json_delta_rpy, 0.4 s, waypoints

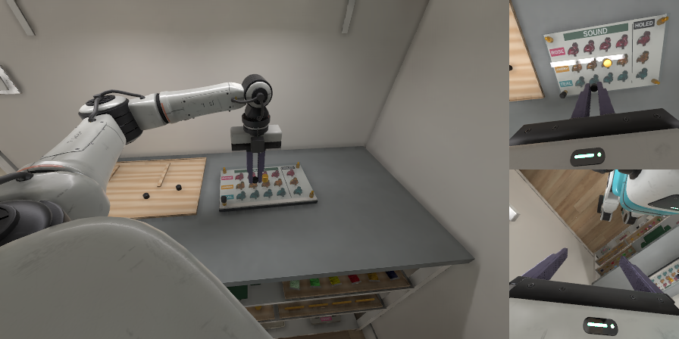R 293 -231 383, 0 0 -100, 0 100 0, 128. L 457 359 95, -1 1 -100, 77 -64 -1, 17. Base. Head 43 39. Camera 133 58 487, 57 53 -63, 68 -73 0

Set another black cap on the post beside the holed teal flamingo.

{"right": {"position": {"x": -0.1, "y": 0.0, "z": 0.1}}, "left": {"position": {"x": 97.0, "y": -114.3, "z": -6.0}, "rotation": {"roll": -0.2, "pitch": -0.4, "yaw": 0.0}, "grip": 0.00}, "base": {"forward": -0.1, "left": 0.0, "turn_left": 0.0}}
